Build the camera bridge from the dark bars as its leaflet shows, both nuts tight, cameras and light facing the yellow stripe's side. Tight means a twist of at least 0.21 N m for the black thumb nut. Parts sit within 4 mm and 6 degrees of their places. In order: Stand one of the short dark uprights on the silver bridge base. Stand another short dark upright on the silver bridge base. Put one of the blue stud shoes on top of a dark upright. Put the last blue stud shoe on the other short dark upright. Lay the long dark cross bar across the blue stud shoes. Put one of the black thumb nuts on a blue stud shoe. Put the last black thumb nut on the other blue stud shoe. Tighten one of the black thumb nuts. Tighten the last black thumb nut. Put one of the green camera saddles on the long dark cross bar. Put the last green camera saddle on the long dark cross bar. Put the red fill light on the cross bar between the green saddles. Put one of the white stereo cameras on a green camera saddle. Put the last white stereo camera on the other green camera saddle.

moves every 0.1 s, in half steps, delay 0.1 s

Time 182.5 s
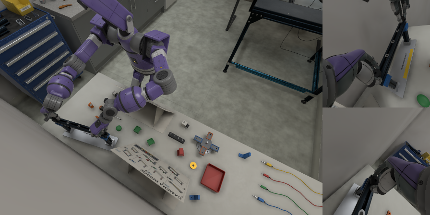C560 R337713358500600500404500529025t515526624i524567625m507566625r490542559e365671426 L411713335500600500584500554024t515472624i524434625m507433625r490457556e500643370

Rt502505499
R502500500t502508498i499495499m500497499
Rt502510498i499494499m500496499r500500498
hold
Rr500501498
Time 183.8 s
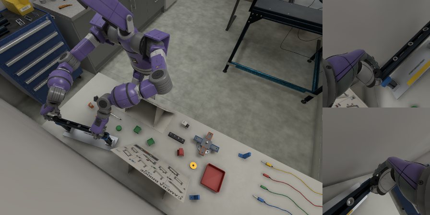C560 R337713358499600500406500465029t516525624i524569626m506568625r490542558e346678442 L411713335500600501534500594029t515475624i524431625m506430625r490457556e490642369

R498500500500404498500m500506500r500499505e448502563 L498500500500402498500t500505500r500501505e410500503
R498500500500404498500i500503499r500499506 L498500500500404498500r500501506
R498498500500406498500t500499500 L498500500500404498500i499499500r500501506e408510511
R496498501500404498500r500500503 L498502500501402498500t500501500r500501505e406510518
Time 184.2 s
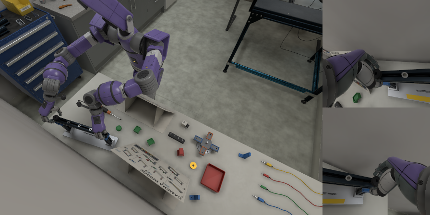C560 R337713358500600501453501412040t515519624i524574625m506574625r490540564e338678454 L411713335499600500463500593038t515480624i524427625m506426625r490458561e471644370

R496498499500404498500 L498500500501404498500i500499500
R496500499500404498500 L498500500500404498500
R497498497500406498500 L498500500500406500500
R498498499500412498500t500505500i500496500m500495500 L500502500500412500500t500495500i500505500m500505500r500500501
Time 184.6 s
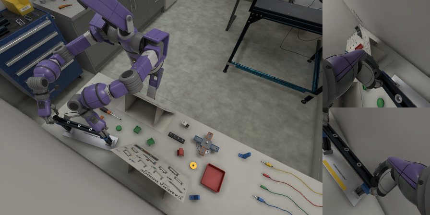C560 R337713358500600501523501403040t515519624i524574625m506574625r490540566e339676451 L410712335500600500410500544039t515480624i524426625m506426625r490459565e453650374

R500500498498430499500 L500502500501430498500
R500500498498452500500i500496500m500495500 L500502500500454498500i500505500m500505500
R500500500500476502500t500504500i500496500m500495500 L500500500500478500500t500496500i500505500m500505500
R500500502500502502500i500496500 L501500498500504500500
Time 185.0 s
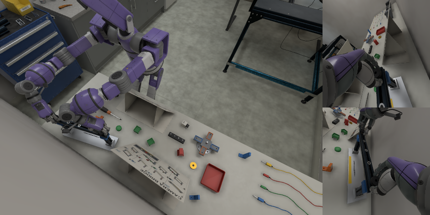C560 R336713358500600500564500423031t515524624i524570625m506569625r490540566e345671442 L410713335500600500400500500029t515475624i524431625m506431626r490459566e443656380

R500500500500530500500t500501500i500499500m499500500 L500500500500532500500t501493498i499503499m500504498r500500499e530474482
R498500500500558500500t501507499i499498500m500497499 L500500500498556500500t501484496i499507498m500507497r500500497
R500500502500580500500t502519495i498493498m500492497r500500497 L500500500500578500500t501485496
R502500501500590500500t503527491i498488497m500487495e468512552 L500498500500590500500t500482494i499509497m500509496r500500497
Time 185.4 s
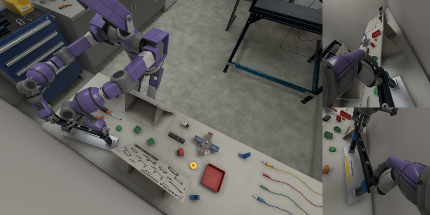C560 R336713358500600500539501408025t515527624i524568625m506566625r490540566e339676452 L410713335500600500404500529023t516472624i524433625m506433625r490459564e453650375

R502500501500596498500t502522492m499489495r500500497 L502498501500596500500r500500497e580458475
R504500499500596498500t502520493i499488497m499488496r500500497 L502498501500596502500i498511497m500511496
R503500497500596500500t502517494i498489497m500489496 L500498502502596501500t500482495r500500497
R503500497500596500500t502515496i498491498m500491497r500500497 L502500501502596500500e584476489
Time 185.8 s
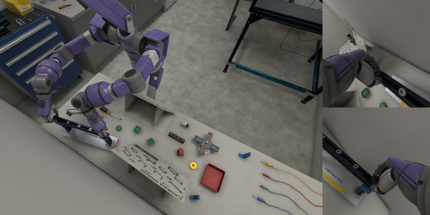C560 R337713358500600501461501408022t514528624i524566625m506565625r490541561e337677454 L410713335500600500455500589022t516471623i524434625m506434625r490459560e470643370

R501500498498598500500t503514497i499494499m500493498r500501497 L502500500500596500500m500510497r500499497
R501500498500598500500t503513497m500494498 L500500500500596502500t500483495i499508498m500508497r500499497
R501500498502598500500t503510498i499496499m500495499r500501498 L502500500500596502500t499486496i499507499m500507498e586500498
R501500498502598500500t502507498i499497499m500496499r500501498 L502500500500594502500t499488497i499506499m500506498r500499498
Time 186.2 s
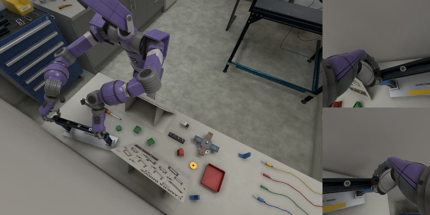C560 R337713358501600499410500457023t514528624i524566625m506565625r490542558e346677443 L411713335501600500527500596022t516472624i524434625m506434625r490458557e489641369

R502500500502596501500t502505499i499498499m500497499 L502500500500594500500t499490498i499505499m500505499
R502502500502590501500t502504499i500498499m500498499r500501500 L501500498500588500500t499493498i500504499m501504499
R502500500502572500500t502505499m500497499r500500502 L501500498502570501500t499494499i500504499m501503499
R502500501502548500500t502508498i499496499m500496498r500500501 L500500498502546501500t498495499i500504499m500502499e511502501
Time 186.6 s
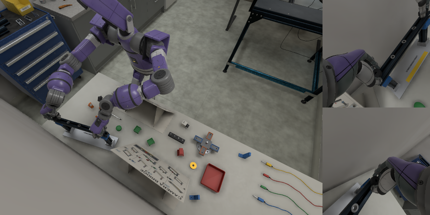C560 R337713357500600499401500514024t514527624i524567625m506566625r490543557e361673428 L411713335501600499575500567025t516473624i523432626m506434625r490457556e500643370

R502502501500522500500t503512497i499494499m500494498 L498500500500522502500t499495499r500500501
Rt503512497m500493498r500500499 Lr500500502
R502500501502502500500t503513496i499492498m500492497 Lt500493498
Rt503513497i499493498r500501499 Lt500492498i500506498m500502499
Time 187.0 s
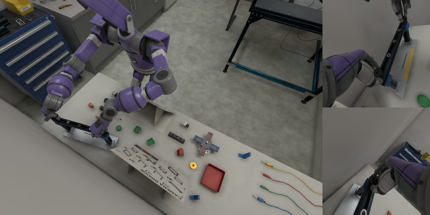C560 R337713358500600499404500529023t515528624i524567625m506565625r490542557e365671426 L411713335500600500584500555025t516474624i523431626m506436625r490457557e500643370

Rt502512497m500493497 Lt500491498i500507498r500500499
Rt502509498i499495499m500494498 Lt500489497i500508498m500503499
Lt500486497i500509498m500504499
Rm500495498 Lt500485496
Rt502509498 Li500510498
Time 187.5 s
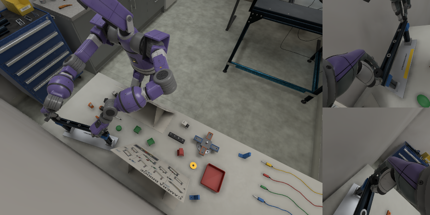C560 R337713358500600500404500530023t515528624i524567625m506566625r490543556e365671426 L411713335500600500584500555023t516473624i523433625m506437624r490457556e500643370

Lt500488497i500509498
Lm500503499
Lt500490498i499507498m500502499
Lt500492498r500499499
Li499506499m500501500
Rt502507499i499495499r500500499 Lt501493499i500503500
R500500500500484500500t501503499i500498499m500498499 L498500500500484500500t500497500i500501500m500501500
R500500500500462500500t500499500i500501500m500501500r500500501e451516533 L498502500500462500500t501500500i500500499m500500499r500501501
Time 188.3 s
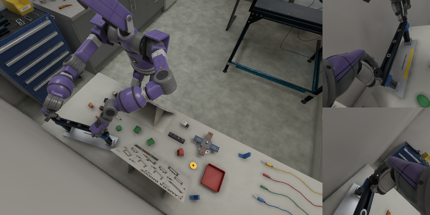C560 R337713358500600500403500525024t516528624i524568625m506566625r490543556e364672427 L411713335500600500581500558024t515474625i523433626m506436625r490457555e500643370

R498502500500438498500r500500501 L499502502500438498500t501501500i500499500m500499500e483504496
R499502502500416498500t499498500i500501500m500502500 L499502502500416498500t502501500i500497500m500498500
R499502502500406500500t499498500i500502500m500502500 L498500499500404500500t501501500i500497500m500498500
R499502502500404500500t499496500i500504500m500504500 L498498499498402500500t501503500i500496500m500497500
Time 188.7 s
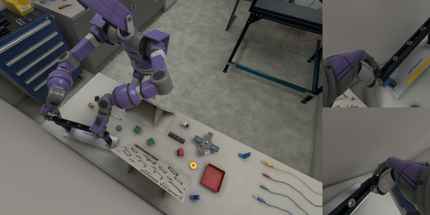C560 R337713358500600500405500469029t515526624i524570625m506568625r490543557e348676440 L411713335500600501538499593028t515476625i523431625m506434625r490457556e492643369

R498500500500404498500t500493500i500505500m500506500r500498504e443504568 L498500499498402500500t500505500i500495500m500492500r500501504e415496499
R498500500500406498500t500493500r500497506 L498500499500404498500r500501505
R498500500500404498500t500496500r500498507 L500498498500400498500r500501505
R496500501500404498500t500499500i499500500r500499505 L500500498500400498500r500501505e408510513
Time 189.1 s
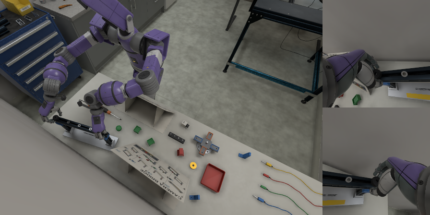C560 R337713358500600501450500413041t515519624i524574625m506574625r490541562e338677453 L410713335499600501467499594039t515480625i523426625m506426625r490459561e475644369

R496498501500404498500r500500503 L500500498500402498500r500501504e408508520
R496498499500404498500 L500500498500404498500r500501503
R495498497500404498500r500500501 L500500500500402498500
R497500497500406498500t500501500i500499500m500499500 L500500500500404498500t500498500i500501500r500500501
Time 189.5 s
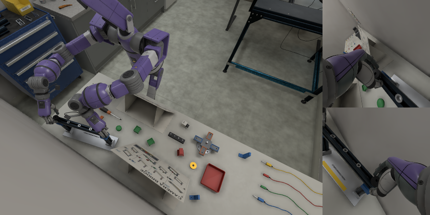C560 R337713358500600501520501402040t515519624i523574625m506574625r490540565e337676453 L410713335499600501412499548040t515481625i523426625m506426625r490460565e456649373

R498500499498418500500t500504500i500495500m500495500 L500500500500418498500t500494500i500505500m500504501
R498500499498434500500t500504500i500499500 L500500500500436498500
R500500500500458500500t500504500i500501500m500495500 L502500500500460498500t500495500i500505500m500505500
Rt500503500m500495500 Lt500496500i500504500m500506500
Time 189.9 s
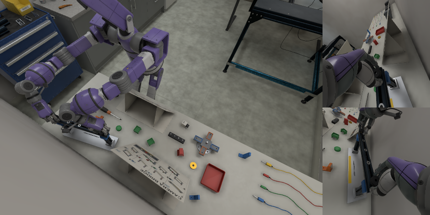C560 R337713358501600500564500423033t515523624i523572625m506569625r490540566e345671442 L410713335500600501400500500030t515475625i523431625m506430626r490460566e443656380

R500500500500514502500t500503500 L500500498498514500500t500494499i500502500m500503499
R499500502500538502500t500503500 L500500500498538500500t501484495i499507498m500507497r500500497e539470475
R500500502500564500500t500503500 L500500500500564500500t501487496i499506498m500505497
R500500502500584500500t501510498i500494499m500495498r500500499e462514559 L500500500500582500500t500491497i499505498m500504498r500500497
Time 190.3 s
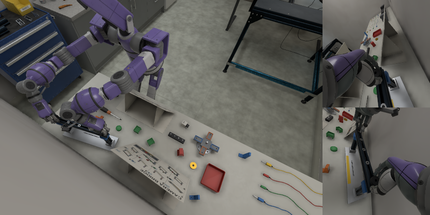C560 R336713358500600501541501409029t515526624i523574625m506566625r490540566e340675449 L410713335500600500404500527023t516471624i523433625m506432625r490460564e450651376

R502502501500592500500t502525492i499486497m500487495r500500497 L502500500500592500500t500486496i499508498m500507498r500500497
R506500499498594499500t505535485i498481495m499482492 L502500501500594500500t500482494i499510497m500510496r500500497
R505500497498594499500t505530487i498485496m499485493r500500497 L502500501502596500500t500480493i499511497m500511496r500500497e580468482
R505500497500598498500t506527489i498485496m500485494r500500497 L500500502502598500500r500500497
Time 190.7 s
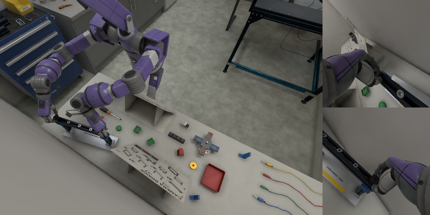C560 R336713359500600500473500404019t513531623i523569625m505562624r490540563e336676456 L410713335501600500444501583022t516470623i524433625m506432625r490460560e467644371

R505500497500598500500t506522492i499487497m500488496 L500500502500596502500t500480493i498512497m500512496
R505500497500598502500t505518495i499489498m500491497r500500497 L500500500500596502500t500481494r500499498e589490492
R505500497500598500500t504513497i499492499m500493498 L500500500500596500500
R503500497500598500500t504508498i499494499m500496499r500501497 L500500500500598500500t500483494i499510497m500510496r500499499e585500501
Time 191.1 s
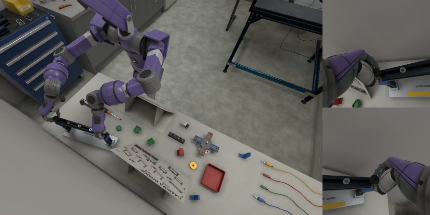C560 R337713358501600499416500445021t514530624i523569625m506562625r490540559e343676446 L411713335501600500512500599022t515470624i523433625m505433625r490459557e485642369

R503502495502598500500t503505499i500496499m500497499 L502500500502598501500t500485496i499509498m501508498r500499499
R503502495502598501500t503503499i500498499m500498499 L502500500502596501500t500486496i499507498
R503502497502584501500t503498500i500501500m501501500r500501499 L501500498500582502500t500488497m500507498r499499499e540506504
R503502497502566500500r500500503 L499502496500562502500t500489497i500506499m500506498
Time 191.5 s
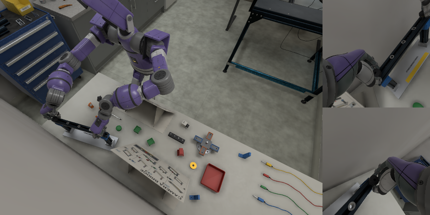C560 R337713358500600500401500512021t509529623i524569625m506562624r490542557e358673430 L411713335500600500573500568023t515471624i523433625m506433625r490458556e499643370

R501502498500540500500t508500501m500501501r500499504 L500500498500538500500t500490497i500505499r500499499
R501502498500518500500t507505500i500497500m499500500 L500502498t499493498i500503499m500504498
Rt508510499i499495499m500498499r500501500 L500502498500504500500
Rt508508499m500499499r500501498 Lt498492498i499504499
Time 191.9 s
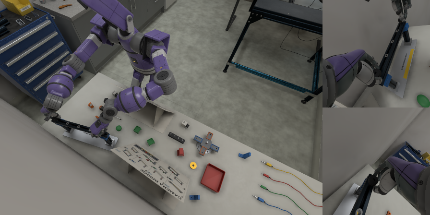C560 R337713358500600499404500529020t508530623i524568625m506562624r490541561e364671426 L411713335500600500584500555024t516472624i524433625m506432625r490457555e500644370

Rt507505500i500497500m500496500r500501497 Lt498488497i499506499m500506498
Rt507503500i500498500m500498500 Lt498486496i499507498m500507497
R500504498502484500500t503501500i500499500m500499500r499500500e480502511 L500502500500484500500t499494498i500503499m500503499
R501504498502462500500t500500499i500501500m500502500r500500502 L500502500500462500500t500501500i500499500m500499500
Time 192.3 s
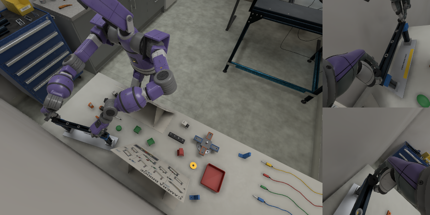C560 R337713358499600500402499521018t509530623i523568625m506560624r490542558e363671427 L411713335500600500579500562024t515471624i524433625m506432625r490457555e500644370

R500504500500438498500t500499500i500501500m500503500 L498502500500438498500t501502500m500499500e483504496
R500504500501418498500t499499500i500502500m500504500 L498502499500418498500t502502500i500498500m500498500
R500502502502406500500t500498500i500502500m500504500 L498502499500408500500t501502500i500497500m500498500
R500502502501404498500t500496500i500504499m500505500 L498500499500404500500t500504500i500495500m500496500
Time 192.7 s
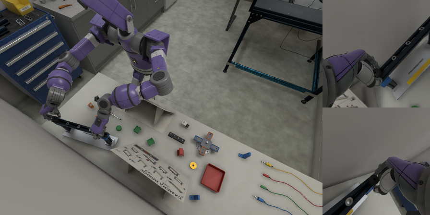C560 R337713358499600500405499468023t508529623i523570626m506564624r490542560e348675440 L411713335500600500537500593028t516474624i524431625m506430625r490457555e493644368

R500502502501404498500t503491501i500507500m500511501r500499503e443504568 L498500500500404500500t499506500r500502504e415494499
R500502500500404498500t505492501m501512501r500499504 L498500500500404498500r500503506
R500500500500404498500t505494501i500502500r500499505 L498500500500404498500t499504500i500499500m501499500r500502508
R498500500500404498500t504498500i500498500m500502500r500499503 L498502500500404498500e406506514
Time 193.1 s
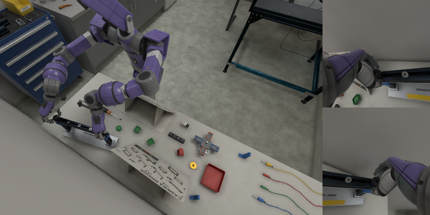C560 R337713358500600501450500413041t512520624i523577625m507576625r490541564e338676453 L411713335499600500466500594038t515479624i524427625m506426625r490460561e475645369

R496500501500406498500t502499500m500498500 L498500500501404498500r500500504
R496500501500404498500r500500501 L496498501501404498500t501500501
R498498499500404498500 L498502500500404500500r500500502e418530525
R498498499500404498500t501501500i500499500 L500502500500402500500t500499500m500501500
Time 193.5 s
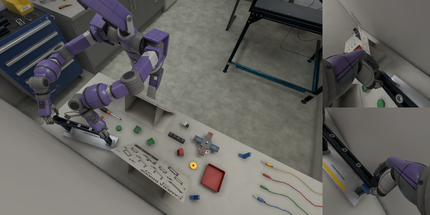C560 R337713358500600500528501404040t514520624i523574625m507574625r490540566e337675454 L410713335500600500408500539039t515481625i524426625m507426625r490460566e457649373

R498498499500416498500t501504500i500495500m500496500 L500502500500416500500t500494500i500504501m500505500
R500502498500436500500 L498504500502438500500
R502500500500458500500t500504500i501495500m500496500 L500502500500460500500i500505500m500505500
R502500501500482500500t500504500i501495500m500496500 Lt500495500i499502500m500505500
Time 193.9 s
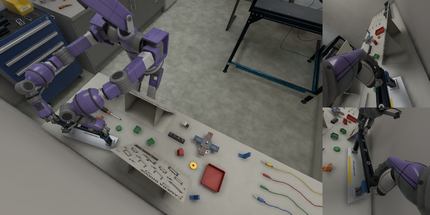C560 R337713358501600500564499423030t515524624i524569625m507570625r490541566e344671443 L410713335500600500400500499030t515476625i524430626m507431625r490460566e443656380

R500500500500512502500m500496500 L500502500500514500500t501493499i499506499m500504499r500500499
R498502500500538502500t500501500i500499500m499500500 L498502500500540500500i499505499r500500498
R500502500500564500500t501516496i498493498m499494498r500500498 L498502500500566500500t500493498i499507498m499504498e560464470
R500502500500584500500t502523492i498489496m499491496r500500497e462512559 L500502500500584500500t499493498i500505499m499505498r500500498
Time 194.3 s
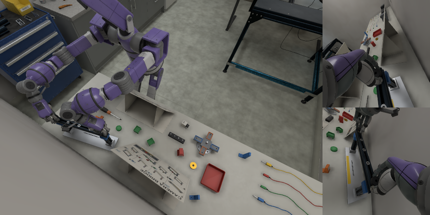C560 R337713358500600500535500406023t514528624i524566625m506567625r490541565e340674450 L410713335500600500406500533024t517472624i523433625m506432625r490460564e451652376

R500502502500592500500m500490496 L502502500500592500500t498492498m500506498r500500497
R502502501500598500500t503519494r500500497 L502500500500598500500t498491498i500505499
R502502500500598498500t503520494i498487497m500489497r500500497 L500500502502598500500t497490497i499505499r500499498e584470481
R500500498500596500500i498488497m500490497 L500502500502594500500t497488497i499506499m500507498r500499498
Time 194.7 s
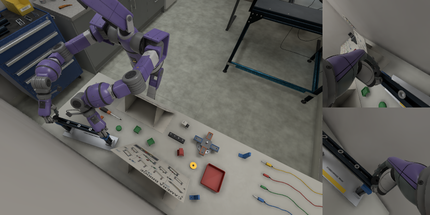C560 R337713358500600500473501404022t514528623i524565625m506566624r490541561e336675456 L410713335500600500445500583023t516472624i524434625m506433625r490459562e468645370

R500500498500596500500t503519494i498489497m500491497r500500497 L502502500500594500500t498487497r500499497e584482489
R501500498500598500500t503516496i498491498m500493498 L502502500500596500500m500508498
R501500498500598500500t503513497i498493498m500495498r500501497 L502500500500596500500t499488497m500506498r500499497e588498496
R501500498500598502500t502511498i499494499m500496499 L501500498500596502500t499490498i500504499m500505499
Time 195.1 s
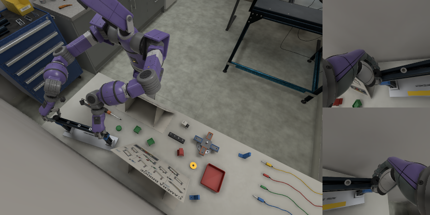C560 R337713358501600499411500454023t514527624i524565625m506566625r490541558e342675446 L410713335501600500522500597023t515472624i524435625m506433625r490458558e486642369

R501502498502598501500t502509498i499495499m500497499r500501498 L501502498500596502500t498493498i500502499m500504499r500499498e575506503
R501502498502596500500t502507498i499496499m500498499r499501499 L503502497500594502500t498495498m500503499
R501502498502584500500t502502500i499499500m500499500r499501499 L503502497502582501500t498496499i499501500
R502502500502566500500t503501500m501500500r500500502 L501502498502564501500t498495499i499505499r500501501
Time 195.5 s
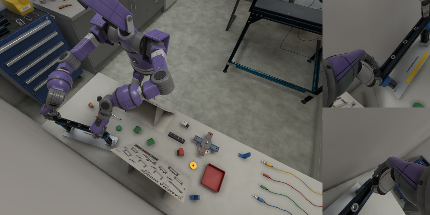C560 R337713358500600499401500511024t513527624i524565625m506567625r490542556e358672431 L411713335500600500572500569026t516473624i524430626m507433625r490457556e499644369

R502502501502542500500t504505499i499498499m500498499r500499503 L500500498500542500500t498490498i500510498m500504499
Rt504508498i499497499m500496498r500500502 Lt501484496i500513497m499507498
Rt501508498r500501499 Lr500499499
Rt500511498i499494499m500493498 Lt500486496i499512497m500503499
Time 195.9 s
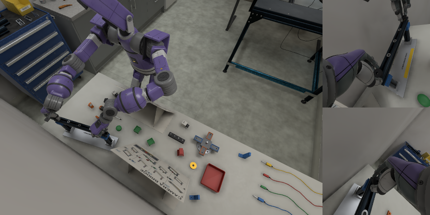C560 R337713358500600500404500529023t516528624i524565625m506568625r490543558e364670426 L411713335501600499584500555025t516474624i523429626m506437624r490457557e501645369

Rt501514496i499492498m500491497r500501498 Lt500487496m500501499
Rt501513496i499493498 Lt500489498i500510498
R500502500500486500500t500505499i500497499m500496499 L498502500502484501500t500495499i500504499m500501500e492490500
R500502500500464500500t500499500i500501500m500501500r500499501e452512531 L498502500502462500500t500501500i500499500
R500502502500438498500t499498500i500502500 L497502503500440500500i500498500m500499500e483504496
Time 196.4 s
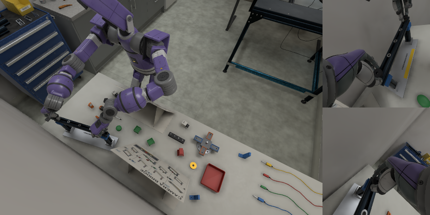C560 R337713358499600500402500522023t517528624i524564625m506568625r490543556e360671429 L411713335500600500579500561025t515474624i523430626m506436624r490457556e499643370

R499502502501416498500t499498500i500502500m500502500r500500501 L496502501500416500500t501502500i500496500
R499502502500406500500t499497500i500503500m500502500 L498500499500404500500t502502500i500496500m500498500
R499502502500402500500t499496500i500504500m500504500 L497500497498400500500t502504500i500496500m500497500
R497502503500404498500t498493500i500507500m500506500r500498504 L497498497498402499500t500505500m500491500r500502504e417496499
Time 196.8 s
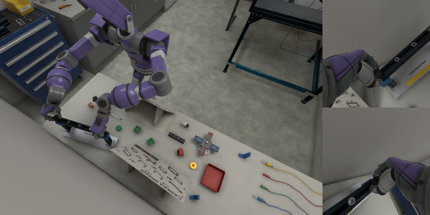C560 R337713358499600500408499460029t517525624i524568625m506570625r490543557e344675444 L411713335500600501530499595031t516477624i523426626m506434625r490457556e489645368

R496502501500402498500t498493500r500498506 L498498499500400498500i500499499r500501505
R498500500500402498500m500504500r500498506e463496555 L498498499498400499500t499502500i500501499r500501505
R498500500500404498500t499499500m500503501r500499504 L498500499498400499500m500499501r500501505e405506514
R496498499500404498500m500500501r500500503 L500500498500400498500r500501504
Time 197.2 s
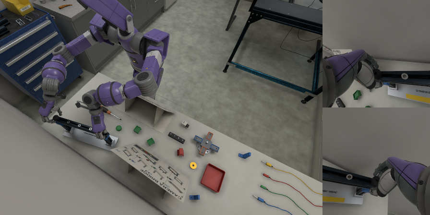C560 R337713358500600501458501409041t515518624i524574625m506576625r490540564e336675455 L410713335500600500459500591040t515481624i523425625m506425625r490458562e470646370

R496500499500404498500m500499500 L500500498500402498500r500501503e413520522
R496498499498404499500m500498500 L498500499500402500500t501499500
R495498497498404499500 L498498499498402500500t504498500i500499500m500502499r500500501
R497500497500418500500t500504500m500495500 L500502498500414498500t505495500
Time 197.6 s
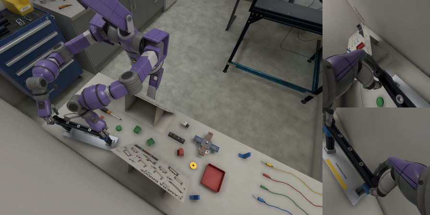C560 R337713358500600501528501404041t515519624i524575625m506575625r490541566e338674451 L410713335500600501409499541041t509481624i523425625m506425626r490460565e453652375

R501500498500434500500i500499500m500495500 L499502494500432498500t508495501m500501500
R502502500500458500500t499499501i501499500m500495500 L500500494498456499500t511496501
R500504500500482500500t500501500i500499500m500499500 Lt512496501
R498506500502512501500t501517496i500492498m500492497r500500498 L502504493496508501500m500501500
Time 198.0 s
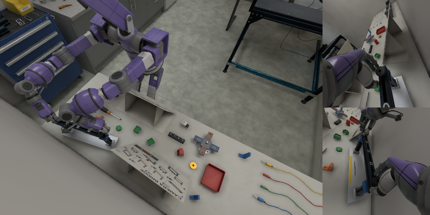C560 R337712358501600499564499423038t515520624i523576625m506570626r490541566e344670442 L410713336500600502400500501036t504476623i524423625m506426625r490460566e443657380

R498506500502538501500t503534489i499483496m500485493r500500497 L502504493496534501500t512482497i499509499m500509497r500500499
R498504500500564502500t504538484i498479495m499480492 L502502493498560500500t513468490i498517497m500516495r500500497e554466470
R498502500500580502500t502530487i499487497m499478491r500500497 L500500494498578499500t513461483i498522495m499520493
R500504500500588500500t502531486i499488497m499474489r500500497e471502547 L500502498500588500500i499520495r500500497
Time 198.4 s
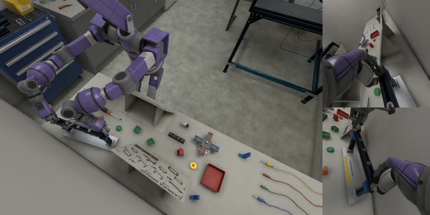C560 R337713358500600500535500406017t518535621i523564623m506570625r490541563e338674452 L410713335500600500406500533011t510459620i523428625m506439622r490459564e454650374

R498504500500594500500t500527488m500472488 L500502498500592502500t508484492i499518495m500505498r500500497
R498506500500594500500t498522491i499494499m500477492r500501497 L493504498500594502500t502524509i501503501m501492505r500500503
R496504499500574500500t497517494i500501501m501481494 L487502499500576502500e559476489
R496504499500536500500t495511497i500505502m501485496r500501497 L484500502501540504500t501524508i502503501r500500504e530484496
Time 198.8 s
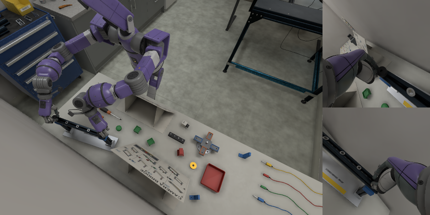C560 R338713358500600500465500406013t518536622i523559623m506569626r490542559e336674455 L412713335501600499450501586013t513462622i522428626m506439623r490460564e470645370

R494504500t495505499i501507502m500487496 Lt502515503i502508499m500493503
Rt495501500i501509502m500488497r500501498 Lt500504501i502511499
R496502499500500500500t495500500i500502501m500490497r500501498 L496502499500500500500t500499500i502513498m500493503
Rm500490497 Li502515497m501493503
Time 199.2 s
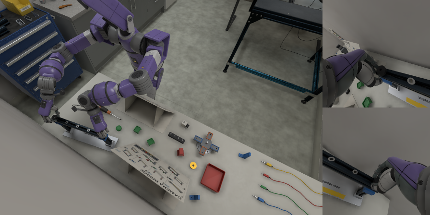C560 R338713358500600500461500408020t517532624i524567625m506568626r490542557e336674455 L412713335501600500453501588028t515475625i522426627m506437624r490460566e471644370

Li502515496m500497501
Rt496504498i500499499 L490500502i501515496m500502499
Li501515496m500503499
Rt496504499m500493498 Lt500502500i500513496m500500499
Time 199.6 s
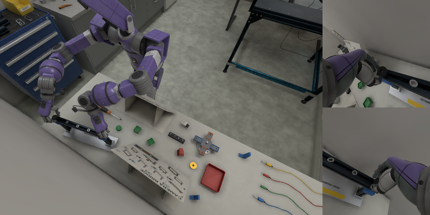C560 R338713358500600500461500408021t516530624i523564624m506567626r490543555e336674455 L413713334502600499452502588026t515472625i524430626m506432626r490460566e471644370

Rt498502500m500497499 Lt500508500i500508497m500494500
Rt500500501i500501501m500501500 Lt500510500i501503497m500490500
Rt500499500i500502501 Lt500508500i500502497
Rt500498500i500502501m500502500 Li500503498
